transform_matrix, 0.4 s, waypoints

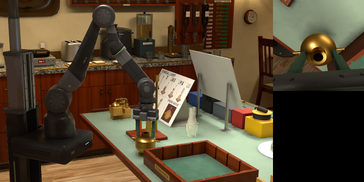R 451 115 903, 0 0 -100, 100 4 0, 62. Base. Camera 1082 -1540 1514, -37 90 -22, 92 38 1
matrix: -0.040 0.999 -0.004 0.451 0.999 0.040 0.000 0.115 0.001 -0.004 -1.000 0.903; gripper: 0.062
base: 0.000 0.000 0.000

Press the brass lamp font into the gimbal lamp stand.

matrix: -0.040 0.999 -0.003 0.451 0.999 0.040 0.001 0.114 0.001 -0.003 -1.000 0.903; gripper: 0.022
base: 0.001 0.000 0.000
